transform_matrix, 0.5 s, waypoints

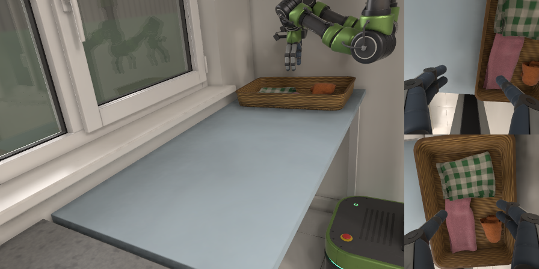R 469 -177 990, 26 -1 -97, -1 -100 1, 89, tips 0 -54 146, 12 52 147, -12 52 147. L 389 36 990, 2 -1 -100, 0 -100 1, 90, tips 0 54 146, 12 -53 147, -12 -52 147. Base. Camera -16 1369 1231, 53 -77 -35, -84 -52 -12
right matrix: 0.967 -0.008 0.256 0.469 -0.005 -1.000 -0.013 -0.177 0.257 0.011 -0.966 0.990; gripper: 0.089; thumb: 0.000 -0.054 0.146; index: 0.012 0.052 0.147; middle: -0.012 0.052 0.147
left matrix: 1.000 -0.005 0.018 0.389 -0.005 -1.000 -0.015 0.036 0.018 0.015 -1.000 0.990; gripper: 0.090; thumb: 0.000 0.054 0.146; index: 0.012 -0.053 0.147; middle: -0.012 -0.052 0.147
base: 0.000 0.000 0.000

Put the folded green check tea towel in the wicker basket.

right matrix: 0.966 -0.003 0.260 0.461 -0.004 -1.000 0.001 -0.176 0.260 -0.001 -0.966 0.993; index: 0.012 0.053 0.147; middle: -0.012 0.053 0.147
left matrix: 1.000 -0.005 -0.001 0.383 -0.005 -1.000 0.000 0.045 -0.001 0.000 -1.000 0.991; middle: -0.012 -0.053 0.147
